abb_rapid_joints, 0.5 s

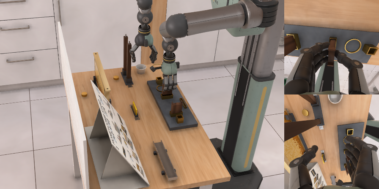R joints 99 32 -120 114 -64 -3 -7, 451 -153 183, 0 0 -100, -100 6 0, 75, tips 0 -47 145, 23 46 147, 0 46 147, -23 46 147. L joints 85 0 -121 103 -64 -10 -78, 359 -13 92, -1 6 -100, 0 -100 -6, 10, tips 0 15 144, 23 -13 146, 0 -13 146, -23 -13 146. Torso joints 851. Base. Camera 961 1574 1266, -23 -78 -59, -96 26 3
T_ROB_R: MoveAbsJ [99.1,32.0,-119.7,114.0,-64.0,-3.1,-7.4], vmax, fine, tool0;
T_ROB_R: g_MoveTo 75.4;
T_ROB_R: Set_thumb [0.0,-47.5,145.1];
T_ROB_R: Set_index [23.0,45.9,146.7];
T_ROB_R: Set_middle [0.0,45.7,146.6];
T_ROB_R: Set_ring [-23.0,45.5,146.6];
T_ROB_L: MoveAbsJ [85.4,0.0,-120.7,103.3,-64.0,-10.4,-77.9], vmax, fine, tool0;
T_ROB_L: g_MoveTo 10.0;
T_ROB_L: Set_thumb [0.0,14.6,143.9];
T_ROB_L: Set_index [23.0,-13.2,146.3];
T_ROB_L: Set_middle [0.0,-13.1,146.3];
T_ROB_L: Set_ring [-23.0,-13.1,146.3];
Set_torso [850.7];
Set_base [0.0,0.0,0.0];

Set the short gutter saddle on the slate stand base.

T_ROB_R: Set_thumb [0.0,-47.0,145.2];
T_ROB_R: Set_index [23.0,46.5,146.6];
T_ROB_R: Set_middle [0.0,45.5,146.6];
T_ROB_R: Set_ring [-23.0,45.8,146.6];
T_ROB_L: MoveAbsJ [82.9,-0.7,-122.6,100.3,-62.1,-11.9,-79.9], vmax, fine, tool0;
T_ROB_L: g_MoveTo 0.0;
T_ROB_L: Set_thumb [0.0,-8.8,132.0];
T_ROB_L: Set_index [23.0,0.6,140.4];
T_ROB_L: Set_middle [0.0,0.7,140.4];
T_ROB_L: Set_ring [-23.0,0.7,140.4];
Set_base [0.1,-0.1,0.0];
